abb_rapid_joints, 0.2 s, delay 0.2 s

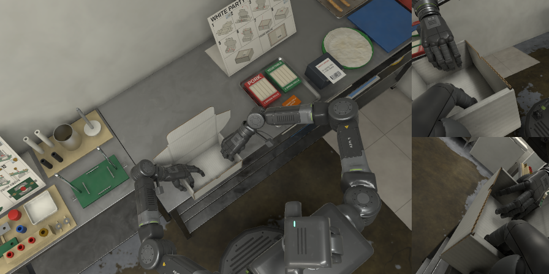R joints 79 42 -101 87 121 -45 -65, 459 -111 857, 0 8 -100, -1 100 8, 3, tips 16 38 124, 24 56 125, 3 56 126, -12 57 121, -28 57 110. L joints 58 24 -56 56 103 -92 -63, 461 115 859, -41 -6 -91, 8 99 -10, 41, tips 13 -31 125, 23 -53 123, 2 -123 121, -13 -121 115, -41 -107 100. Torso joints 325. Base. Camera 51 235 2261, 36 -20 -91, -58 -81 -5
T_ROB_R: MoveAbsJ [78.7,41.9,-100.7,87.1,120.8,-45.0,-65.0], vmax, fine, tool0;
T_ROB_R: g_MoveTo 3.2;
T_ROB_R: Set_thumb [16.0,37.6,123.8];
T_ROB_R: Set_index [23.5,55.7,124.9];
T_ROB_R: Set_middle [3.4,56.0,125.9];
T_ROB_R: Set_ring [-11.8,57.4,121.2];
T_ROB_R: Set_little [-27.9,56.5,110.0];
T_ROB_L: MoveAbsJ [57.8,23.5,-56.2,56.3,102.8,-92.3,-63.3], vmax, fine, tool0;
T_ROB_L: g_MoveTo 41.5;
T_ROB_L: Set_thumb [12.9,-31.4,125.1];
T_ROB_L: Set_index [23.5,-52.8,123.3];
T_ROB_L: Set_middle [2.3,-122.9,121.4];
T_ROB_L: Set_ring [-13.2,-120.5,115.4];
T_ROB_L: Set_little [-41.0,-107.2,100.0];
Set_torso [325.4];
Set_base [0.0,0.0,0.0];

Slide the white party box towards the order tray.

T_ROB_R: MoveAbsJ [79.0,35.6,-99.7,82.3,119.9,-45.1,-62.0], vmax, fine, tool0;
T_ROB_R: g_MoveTo 0.0;
T_ROB_R: Set_thumb [19.3,68.9,107.4];
T_ROB_R: Set_index [19.9,39.4,117.5];
T_ROB_R: Set_middle [4.4,44.1,120.5];
T_ROB_R: Set_ring [-11.6,55.3,120.4];
T_ROB_R: Set_little [-25.9,52.6,109.0];
T_ROB_L: MoveAbsJ [60.3,23.9,-55.3,48.1,102.9,-96.4,-69.1], vmax, fine, tool0;
T_ROB_L: g_MoveTo 26.2;
T_ROB_L: Set_thumb [12.1,-40.0,122.8];
T_ROB_L: Set_index [20.8,-43.1,119.2];
T_ROB_L: Set_middle [2.4,-123.1,121.3];
T_ROB_L: Set_ring [-13.1,-120.5,115.4];
T_ROB_L: Set_little [-41.2,-108.4,98.9];
Set_base [-0.1,-0.1,0.0];
